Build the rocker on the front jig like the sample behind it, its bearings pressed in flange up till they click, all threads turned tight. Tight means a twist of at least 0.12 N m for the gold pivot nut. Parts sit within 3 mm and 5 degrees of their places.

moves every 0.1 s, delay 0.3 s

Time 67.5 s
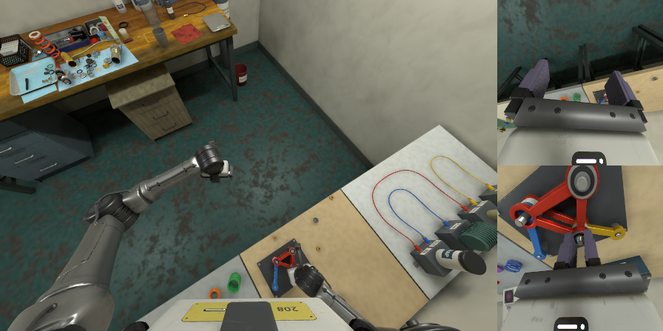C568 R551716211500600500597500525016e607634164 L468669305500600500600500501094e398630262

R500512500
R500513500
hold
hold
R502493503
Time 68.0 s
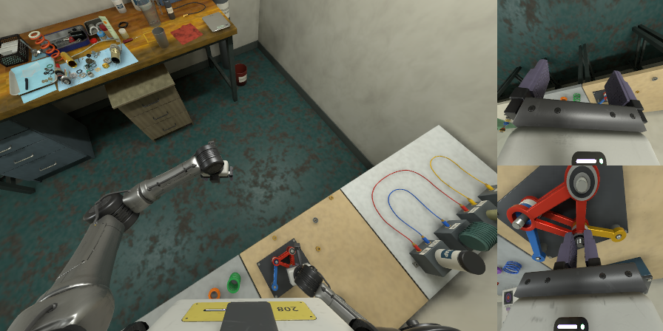C568 R551718211500600500597500525016e607635164 L468669305500600500600500501094e398630262

R506476509500500500531
R517471524
R528480539
R534495551
R536506554
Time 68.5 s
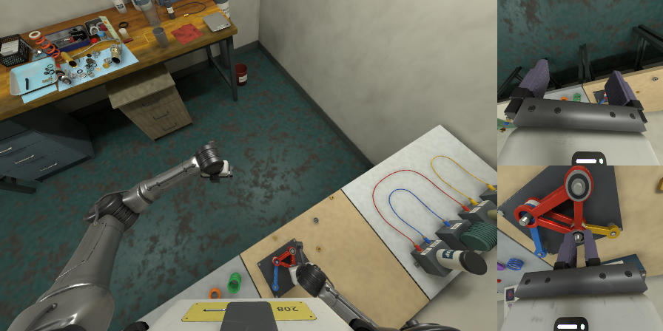C568 R553711213500600500597500525016e609633164 L468669305500600500600500501094e398630262

R537512555
R537512555
R537512554
R535513551
R529514543
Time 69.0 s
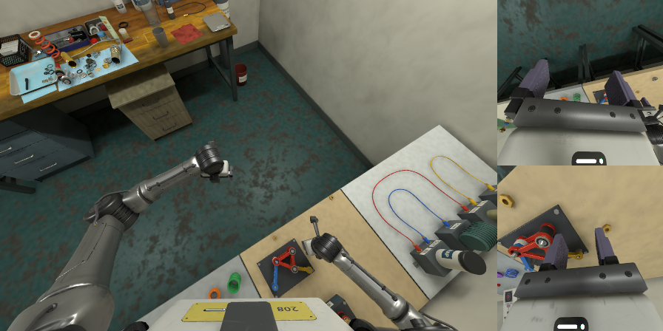C568 R571712240500600500597500525047e619633181 L468669305500600500600500501094e398630262

R522515533
R513515519
R507513510
R502507503
hold
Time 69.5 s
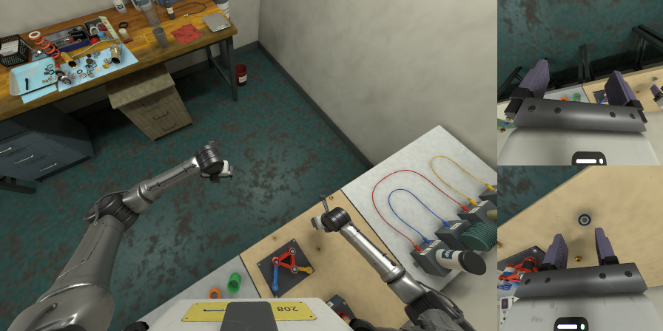C568 R586719263500600500597500525047e621636197 L468669305500600500600500501094e398630262

hold
R500512499
R501523499500500500476
R500525499
R501518500
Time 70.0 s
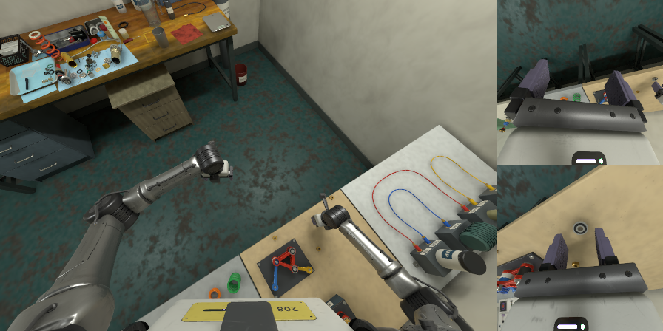C568 R587722264500600500597500525047e619638199 L468669305500600500600500501094e398630262

R500509500
hold
R500500500
hold
hold
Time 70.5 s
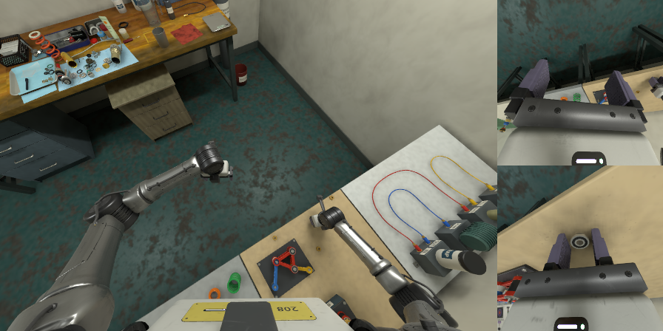C568 R587731264500600500597500525033e615641201 L468669305500600500600500501094e398630262

R500500500500500500493
R500500500500500500504
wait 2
R499488499500499500500
R496475496500498500500
R486465488500492500500
R473463477500485500500
R460470468500479500500
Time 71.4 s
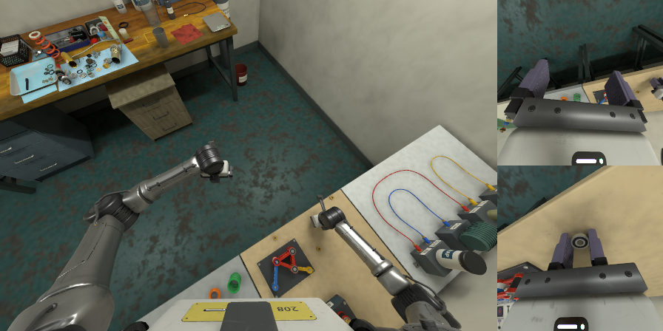C568 R587728264500600500597500526028e616641200 L468669305500600500600500501094e398630262

R454481462500476500500
R450489459499474500500
R449492459499473500500
R449492459500473500500
R451492459500474501500
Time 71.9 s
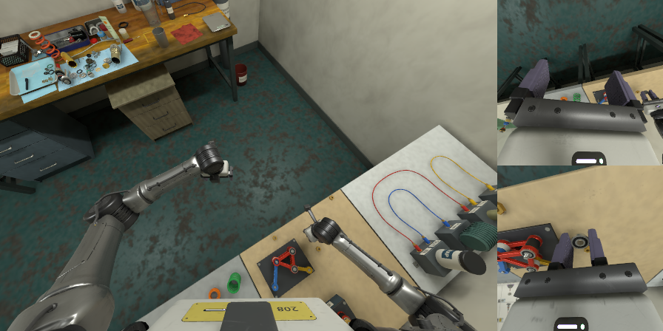C568 R570713249500600500583499556028e621635194 L468669305500600500600500501094e398630262

R452492459500475501500
R454494462500476500500
R460497468500479500500
R468500475499483500500
R480504484499489500500
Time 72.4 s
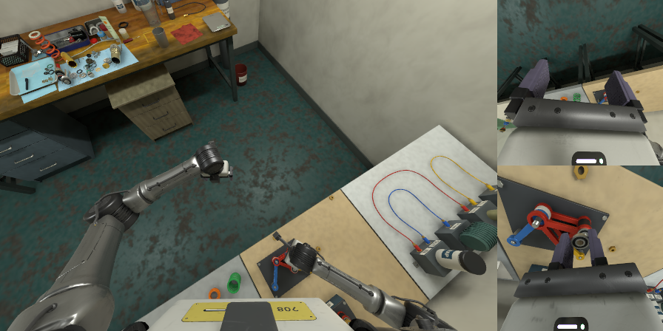C568 R544709228500600500548500588028e614641190 L468669305500600500600500501094e398630262

R489506491500494500500
R496505496
R499502499
hold
hold
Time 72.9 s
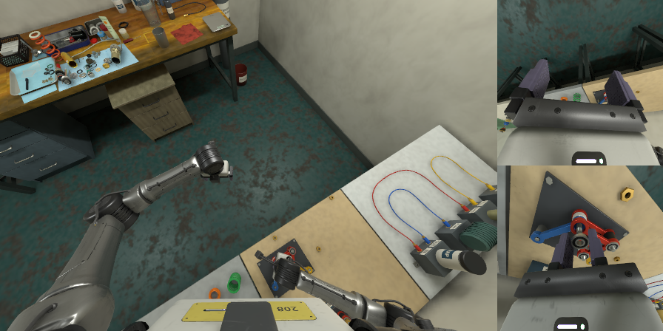C568 R531710218500600500527500596028e605646188 L468669305500600500600500501094e398630262

hold
R501504500
R501509500
R500513500
R500514501
R500513500
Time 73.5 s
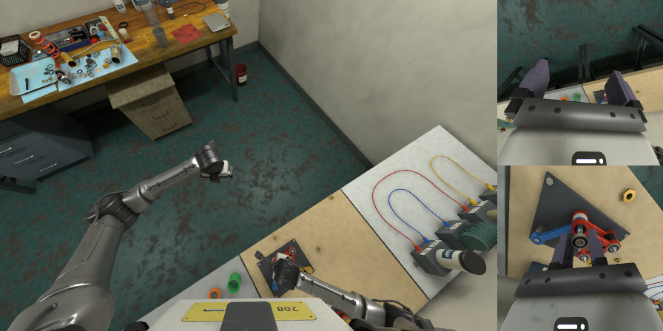C568 R531712218500600500527500596028e605646188 L468669305500600500600500501094e398630262

R500511500
hold
R501502500
hold
hold
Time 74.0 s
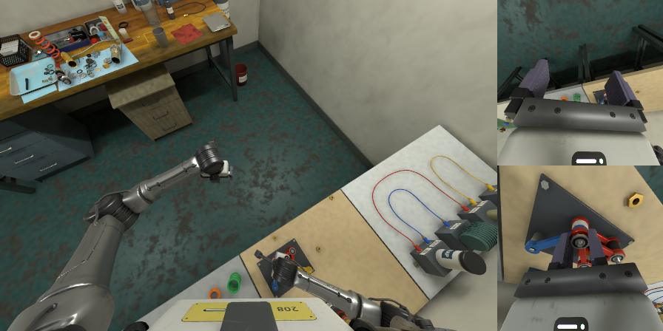C568 R531718218500600500527500596028e603647188 L468669305500600500600500501094e398630262

R501500500500500500510
R501500500500500500508
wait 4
R499498500
R499494500
R499493500500500500480
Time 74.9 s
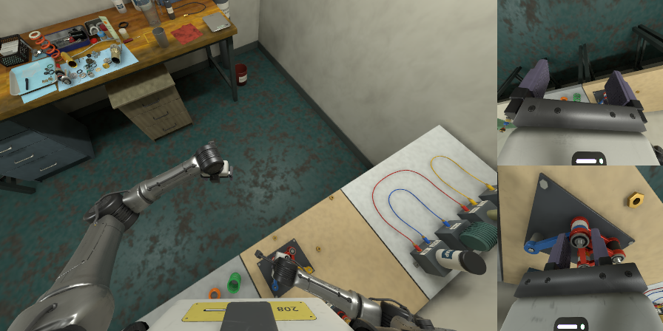C568 R532718218500600500527500596036e604647188 L468669305500600500600500501094e398630262

R500496500
hold
hold
hold
hold
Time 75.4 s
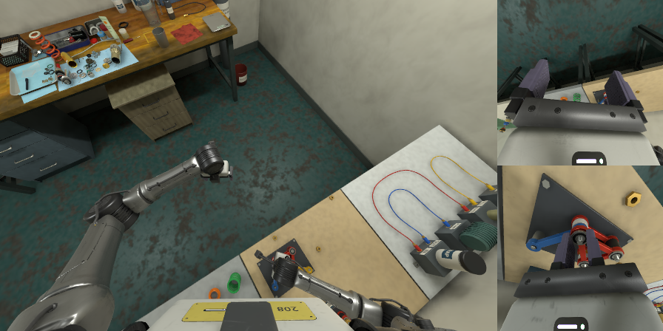C568 R531716218500600500527500596018e604647188 L468669305500600500600500501094e398630262

R500505500
R500509500
R500511500
R500512500
R500513500
hold
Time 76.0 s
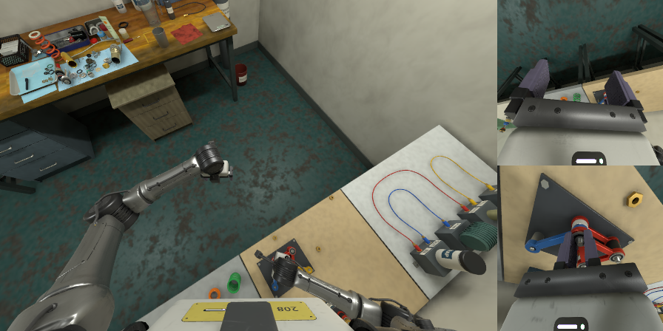C568 R531717218500600500527500596016e604647188 L468669305500600500600500501094e398630262

hold
hold
R502494501500496500500
R507477502500489500523
R518471505500475500500
R529479506500462500500
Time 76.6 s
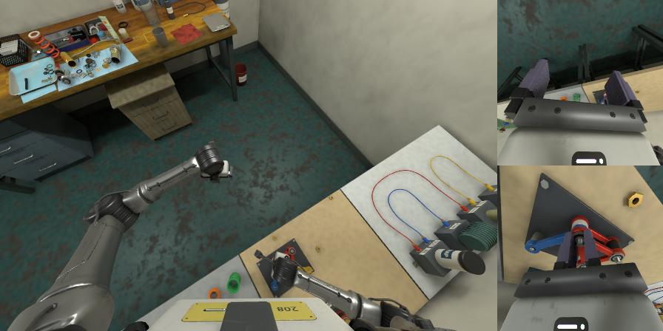C568 R531717218500600500526500596016e603647188 L468670305500600500600500501094e398630262

R535491508500452500500
R538500509500447500500
R539506509500446500500
R539508508500446500500
R539509508500446500500
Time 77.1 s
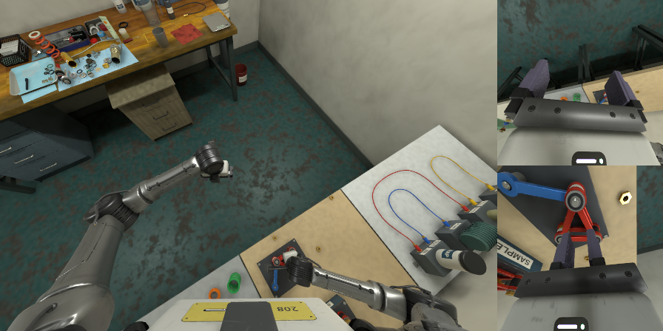C568 R544708221500600500466500594028e618639199 L468669305500600500600500501094e398630262

R539509509500446500500
R540508509500445500500
R539508508499445500500
R538510508500447500500
R536511508500450500500
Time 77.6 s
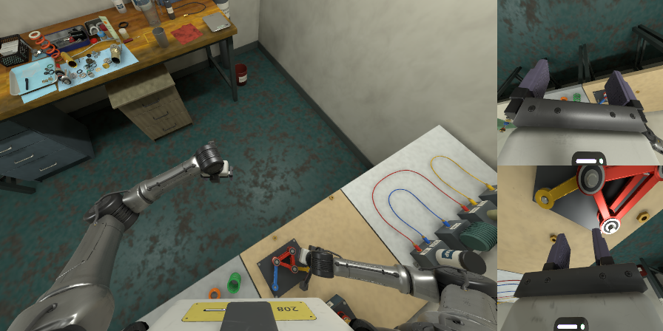C568 R565713225500600501403500523039e632624214 L468669305500600500600500501094e398630262

R531512507500457500500
R524512506500466500500
R515512504500478500500
R508511501500488500500
R502507500
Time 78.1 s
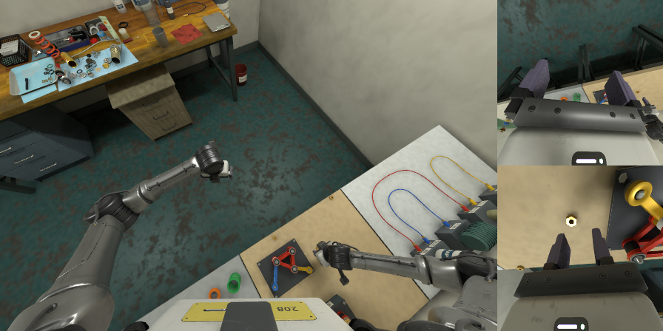C568 R583718229500600500421500439039e639613222 L468669305500600500600500501094e398630262

R500502500500499500500
hold
hold
R500508500500498500500
R499516501500497500500
R499521501500497500500
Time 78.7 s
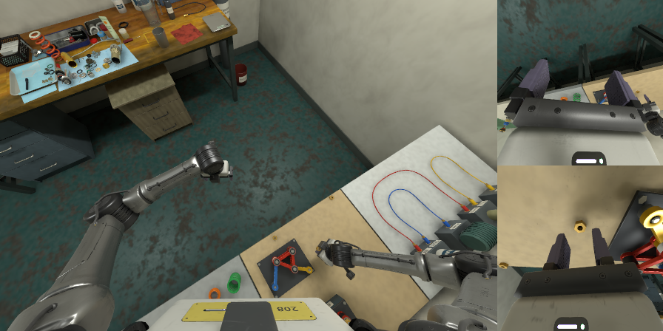C568 R586722230500600500431500427039e638613224 L468669305500600500600500501094e398630262

R499521500500498500476
R500517499
R500510499
R500505500
hold
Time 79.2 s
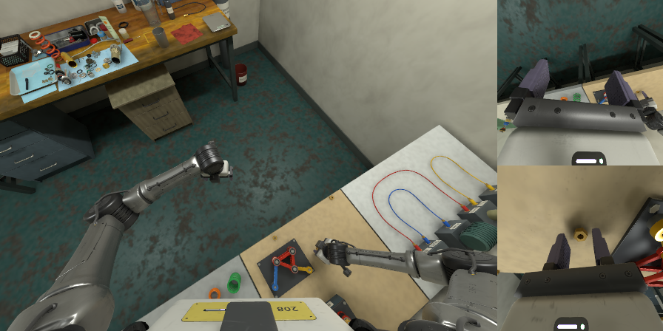C568 R586729230500600500434500425039e635618225 L468669305500600500600500501094e398630262

hold
hold
hold
R500500500500500500492
hold
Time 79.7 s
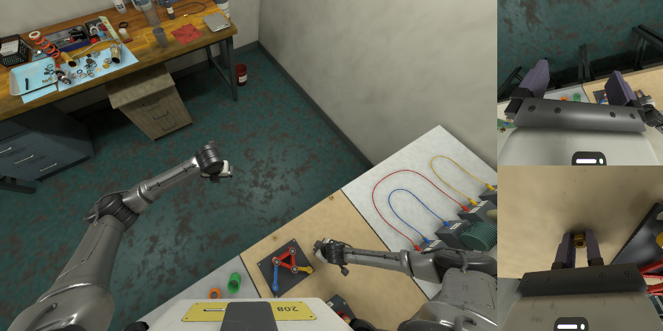C568 R586732230500600500434500425020e634620226 L468669305500600500600500501094e398630262

hold
R497487500500499500500
R491474500500496500500
R476464500500488500500
R459462499500479500500
R445467498500473500500
R442475498500471500500
R447482498500474500500
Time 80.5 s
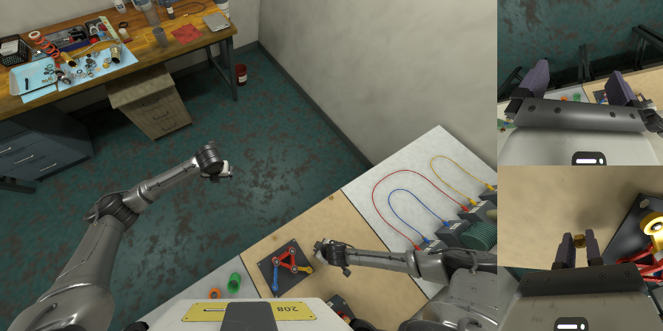C568 R582723230500600500441500420020e636616226 L468669305500600500600500501094e398630262

R456489499500479500500e473520526
R470497499499485500500e477514524
R483503500500491500500e483509518
R494504499
hold
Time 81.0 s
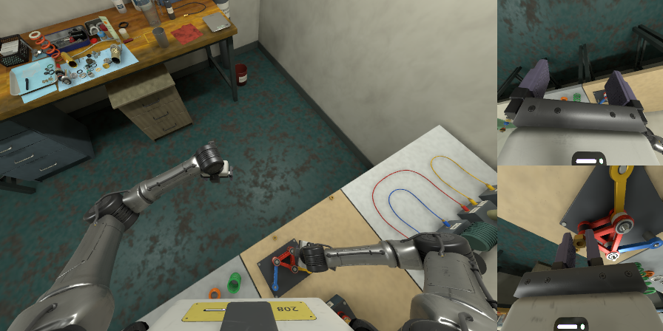C568 R555711229500600500482500402020e626625237 L468669305500600500600500501094e398630262

hold
R500500501
hold
hold
R499504500
R498509500
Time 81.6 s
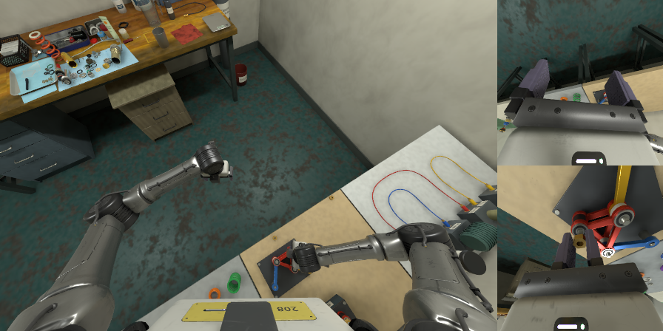C568 R550712229500600500490500400020e621627242 L468669305500600500600500501094e398630262

R498510500
R499508500
R501505500
hold
hold
R499500501500525500500
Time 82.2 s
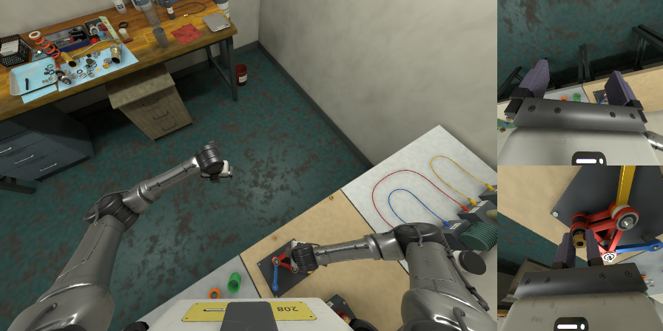C568 R550715229500600500490500400020e620629242 L468669305500600500600500501094e398630262

R500500502500550500500
R500500502500561500500
R500500502500561500500
R500500502500561500500
R500500502500561500500
